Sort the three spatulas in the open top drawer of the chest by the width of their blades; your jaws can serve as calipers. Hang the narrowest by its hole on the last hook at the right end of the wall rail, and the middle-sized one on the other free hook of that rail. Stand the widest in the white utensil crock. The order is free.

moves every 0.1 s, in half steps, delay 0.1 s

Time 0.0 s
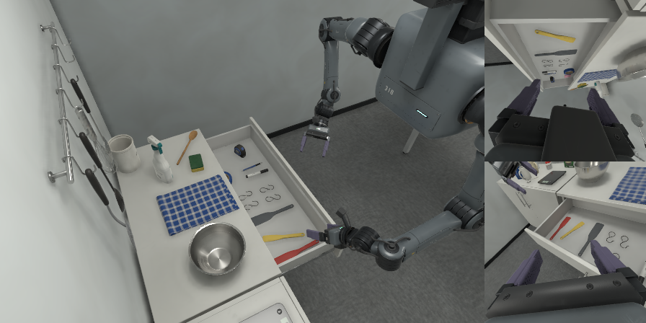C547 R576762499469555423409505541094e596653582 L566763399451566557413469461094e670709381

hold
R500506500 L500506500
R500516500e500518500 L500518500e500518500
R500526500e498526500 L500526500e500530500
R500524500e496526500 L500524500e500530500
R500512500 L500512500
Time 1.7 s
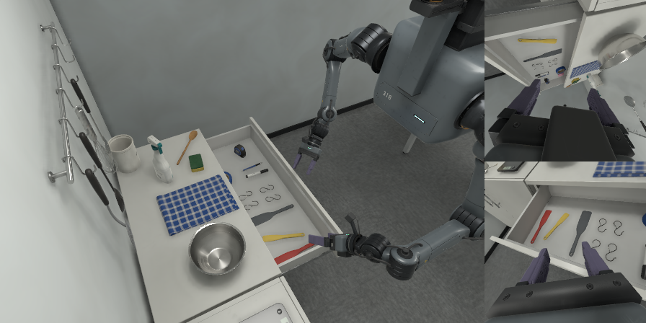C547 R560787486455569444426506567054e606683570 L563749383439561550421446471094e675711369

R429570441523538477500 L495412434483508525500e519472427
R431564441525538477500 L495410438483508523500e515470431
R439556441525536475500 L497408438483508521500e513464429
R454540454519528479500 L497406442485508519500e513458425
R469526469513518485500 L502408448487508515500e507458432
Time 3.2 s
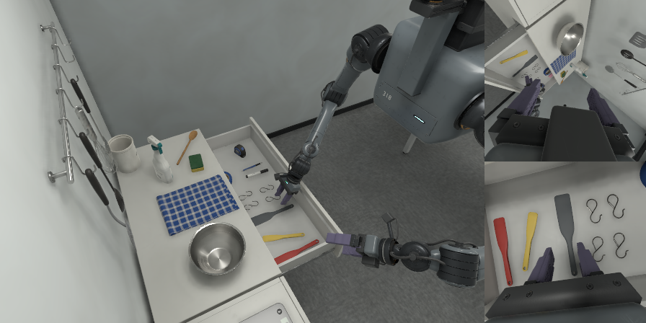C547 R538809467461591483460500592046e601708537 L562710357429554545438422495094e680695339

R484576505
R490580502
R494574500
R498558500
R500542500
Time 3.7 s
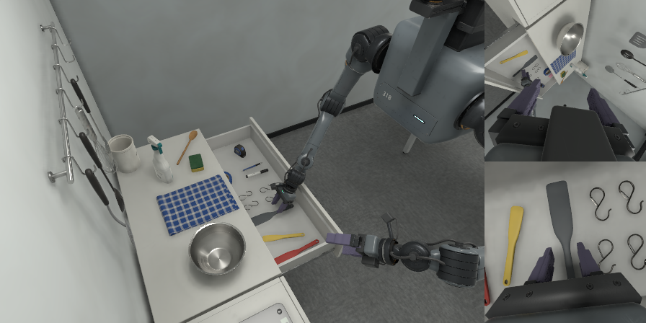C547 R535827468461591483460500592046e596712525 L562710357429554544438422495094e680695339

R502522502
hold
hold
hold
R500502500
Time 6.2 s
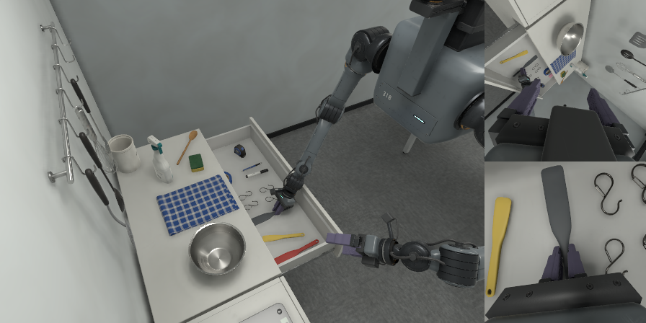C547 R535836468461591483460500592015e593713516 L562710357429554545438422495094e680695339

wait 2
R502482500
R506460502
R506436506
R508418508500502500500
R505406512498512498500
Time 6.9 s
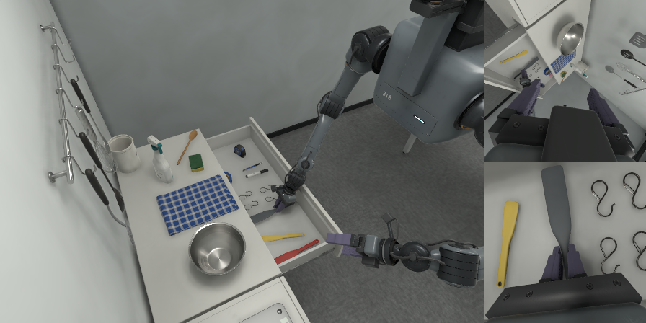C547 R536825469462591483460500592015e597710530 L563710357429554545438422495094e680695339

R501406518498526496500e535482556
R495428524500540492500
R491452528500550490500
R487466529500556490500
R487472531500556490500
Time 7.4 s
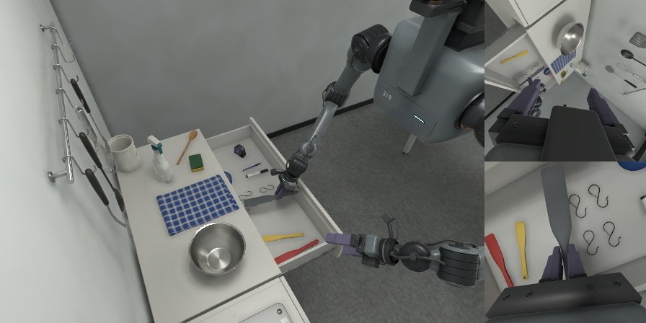C547 R536806475464593495492502600016e606708537 L562710357429554545438422495094e680695339

R487474531500554490500
R485470531498554490500e529512471
R480464533496556492500e528512467
R474458533494554494500e522512465
R462452534494554496500e514512463
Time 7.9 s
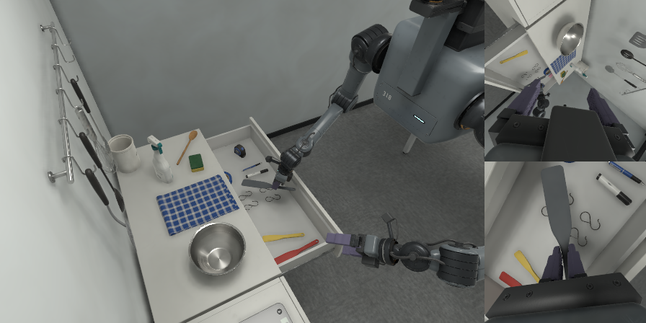C547 R531797483474596509544504590015e613711529 L563710357429554545438422495094e680695339

R456446534492554498500
R448440534490554500500
R442436539488554503500
R434428539484552505500
R426424541482552509500
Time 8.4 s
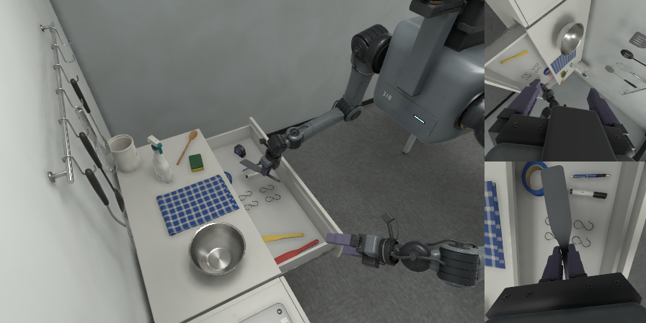C547 R518781493480597510582511556015e613714516 L562710357429554545438422495094e680695339

R420420544482552511500
R418418546483550513500
R418416548481548513500
R420414548477548515500
R422414548475546515500
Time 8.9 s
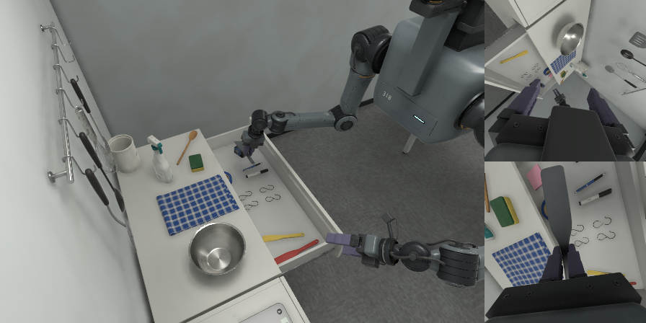C547 R496758506472596502596527508015e599715502 L563710357429554544438422495094e680695339

R424416548475544515500
R428416549475546517500
R430414549473544517500
R434416549471542517500
R436416547469542517500
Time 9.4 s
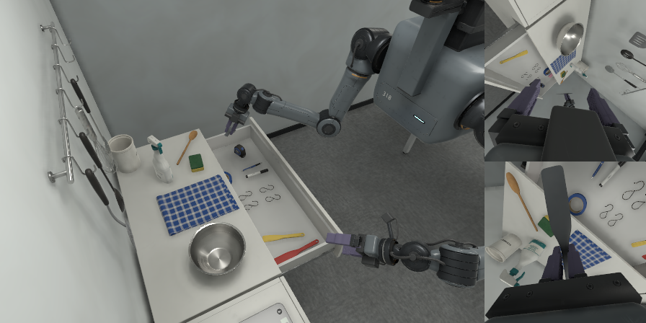C547 R476735519457590492584537460016e579709492 L563710357429554544438422495094e680695339

R440416549469542519500
R442414549469538519500
R444412549467538520500
R446412549465538522500
R448412548465536522500
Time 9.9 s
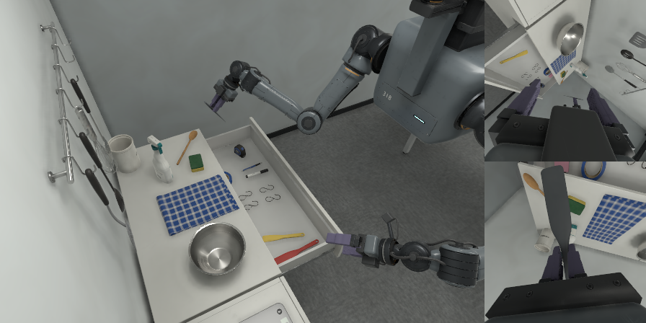C547 R460711532437576485555530422015e558696485 L562710357428554544438422495094e680695339

R450410546465534522500
R452410548463534522500
R456414546463532522500e434416491
R466430538469526517500
R477448527479518513500
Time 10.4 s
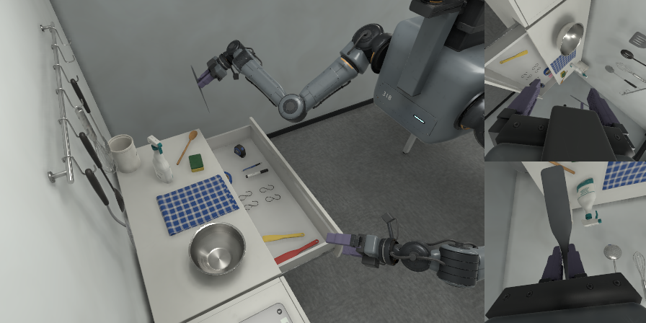C547 R447687545418556485523506403015e540676482 L562709357428554544438422495094e680695339

R491474514490510506500
R496492504
hold
hold
hold
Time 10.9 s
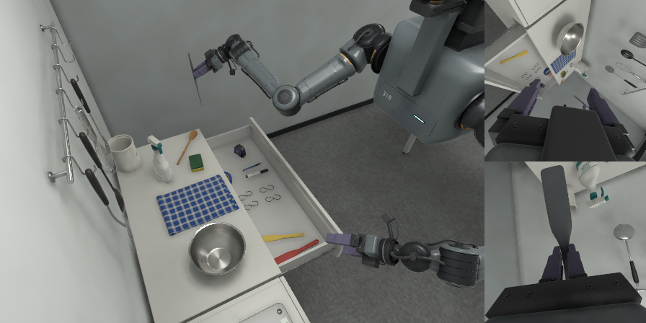C547 R445683548415551486516500401015e538673482 L562710357429554545438422495094e680695339

B505500499
B513500499
B523500498
B532500497
B540499495
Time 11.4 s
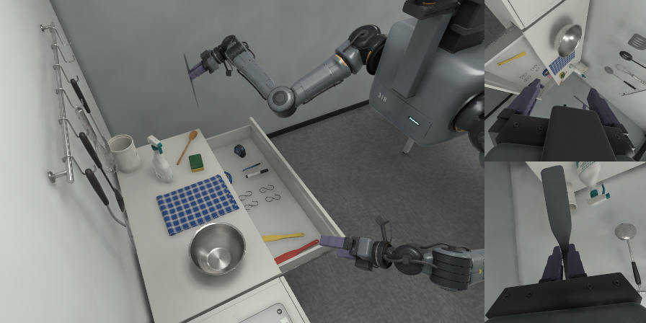C547 R437683545415552487516500401015e530673479 L554710354429554545438422496094e671695335

B547499495
B554499494
B559500494
B564500493
B567499493
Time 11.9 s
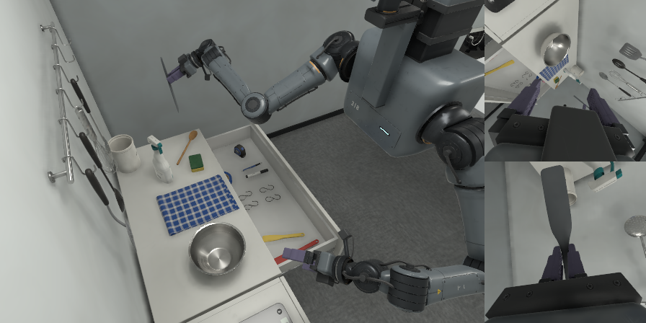C547 R412683538415552489513500401015e503673469 L524710344430554547438422497094e641695322

B568499493
B568499493
B567499492
B565499493
B562499493
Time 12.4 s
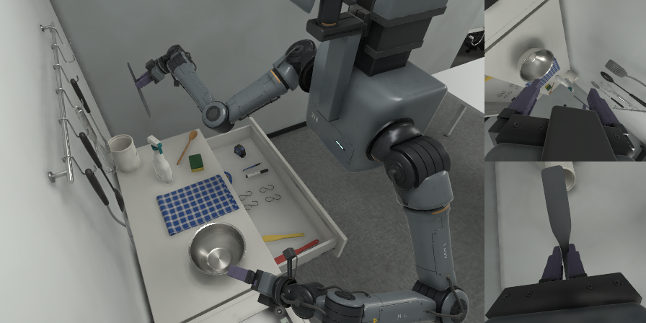C547 R380683530415551491511500401015e469673459 L486710332431554549438422499094e603695308

B557499494
B552499494
B545500495
B537500496
B528500497
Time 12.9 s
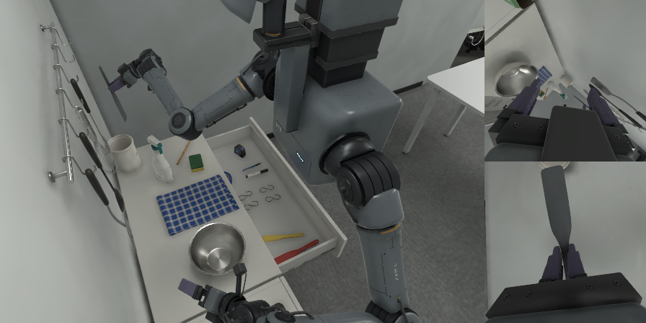C547 R357682524415551493509500400015e445673451 L459709325432554550438422500094e575695298

B519500498
B510500499
hold
hold
hold
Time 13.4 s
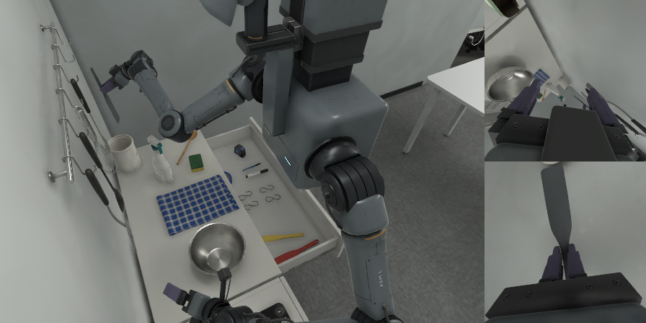C547 R352683523415552493508500400015e440673450 L454710323433554550438422500094e570695296

hold
hold
R490522497
R477546495
R464572490500500502500
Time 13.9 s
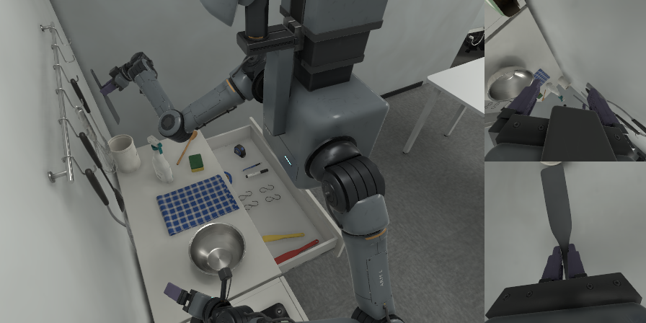C547 R351686523415552493508500400015e440672450 L454710323432554550438422500094e570695296

R458588489500500502500
R464596490
R475596495500500498500
R486594498501500494500e500506518
R494594499501502494500
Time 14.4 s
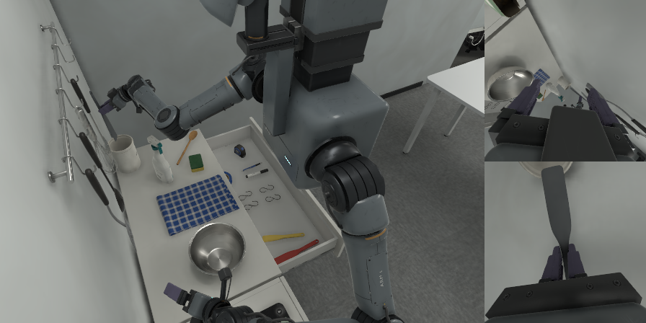C547 R341713521415552492509500400015e438669451 L454710323432554550438422500094e570695296

R496590501501502494500
R498588502501500494500
R498582502501500494500
R498578500499500494500
R498578498499500494500
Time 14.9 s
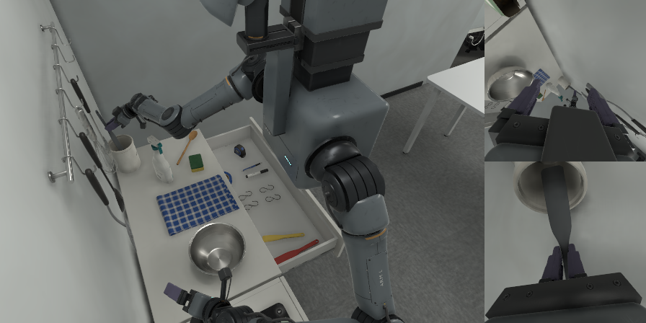C547 R340737521418557493509500400015e440675459 L454710323432554550438422500094e570694296

R498574500501500494500e507516539
R500560502e506510533
R500542500499500496500
R500524500
hold
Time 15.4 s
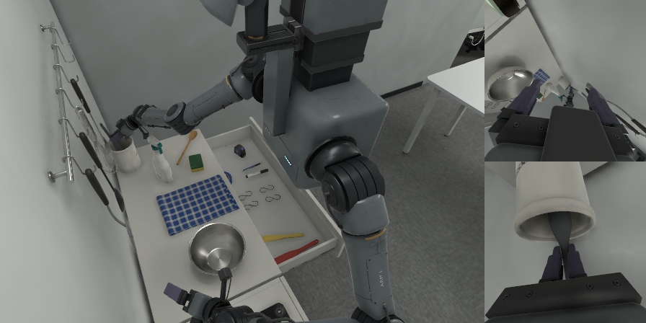C547 R340751521420560493509500400015e442678467 L454710323432554550438422500094e570695296

hold
hold
hold
R500504500
R500508498
R500510500
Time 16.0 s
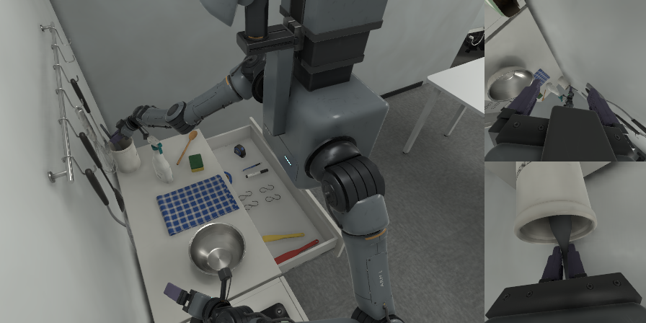C547 R340752521420560493509500400015e442678468 L454710323432554550438422500094e570695296

R500510500
R500510500
R502510500
R502510500
R500500500
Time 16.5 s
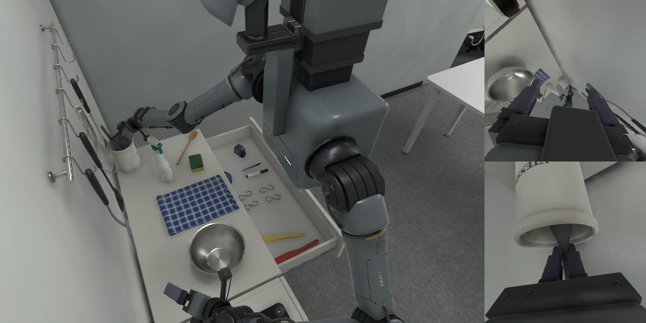C547 R340754521420560493509500400017e443679470 L454709323432554550438422500094e570694296

hold
R502500500
hold
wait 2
R492500499501500494500
R486502498501500490527
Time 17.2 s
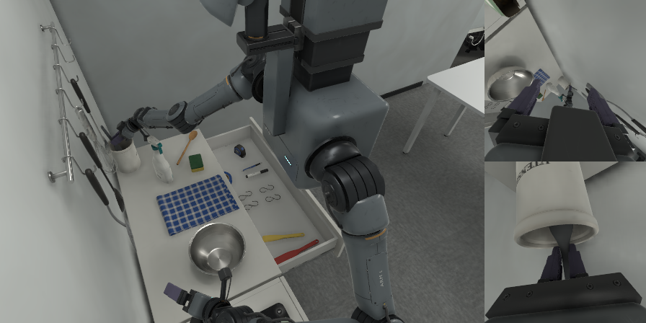C547 R340754521421561493509500400018e442679470 L454710323432554550438422500094e570695296

R488502500501500492500
R496500501
hold
hold
hold
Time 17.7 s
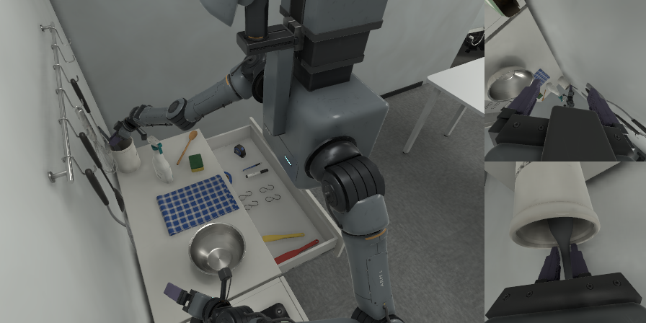C547 R338754520424564493509500400038e442678472 L454710323432554550438422500094e570695296

hold
hold
hold
hold
R500500502
Re514518500
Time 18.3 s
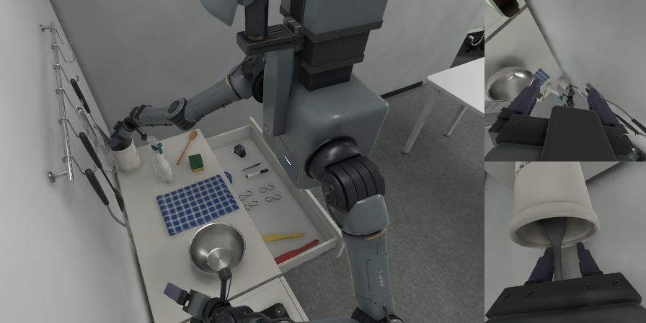C547 R338754520424564493509500400045e442678473 L454710323432554550438422500094e570695296

Re520528501
Re523526503
Re521524509
Re522524511
R504498501e521524507
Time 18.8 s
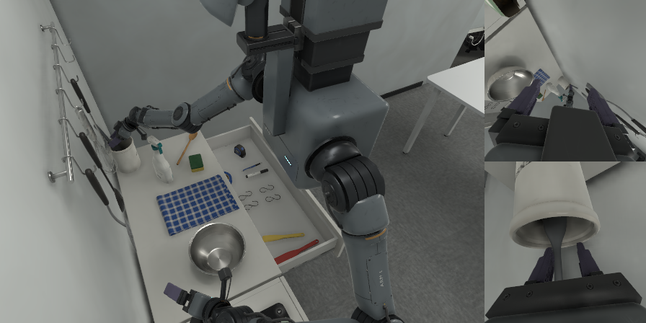C547 R338754521424565494509500400045e448685474 L454709323432554550438422501094e570695296

R512484500e521524489
R522470499e518524465
R535452504e517522447
R550440512500502498500
R569442532501502494500
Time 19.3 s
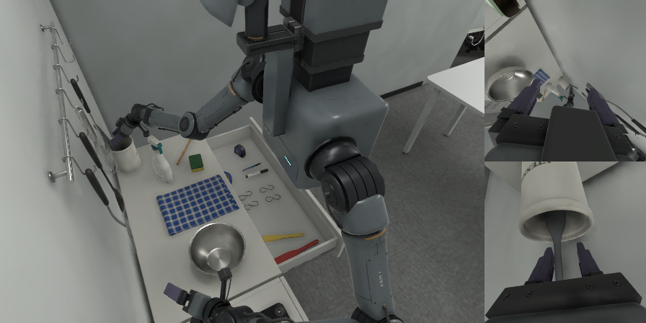C547 R343748521424564493509500400045e452690468 L454710323432554550438422500094e570695296

R584456554502502488500
R595474579504504481500
R602490590505504477500
R616500584506506471500
R628508570506508467500
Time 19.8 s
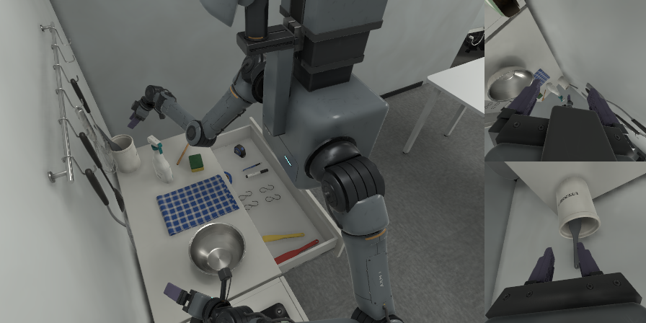C547 R369737539435576499505503400045e461698468 L454710323432554550438422500094e570695296

R635514549507508463500
R639520532509508461500
R642526510511508460500
R644532490511508460500
R639538470511506460500
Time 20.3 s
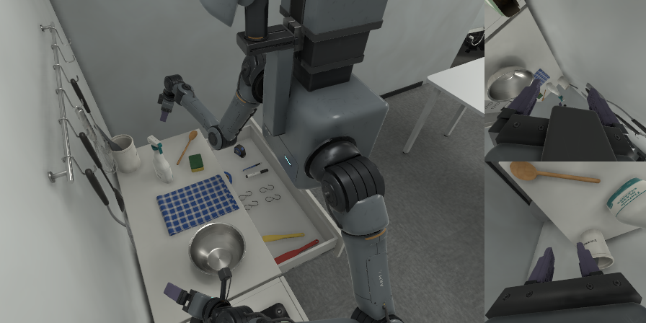C547 R406742548465593510500511401045e486711475 L454710324432554550438422500094e570695296

R634542461511504462500
R629546449508502465500
R626548441506502467500
R621548436504500469500
R618550432502500471500
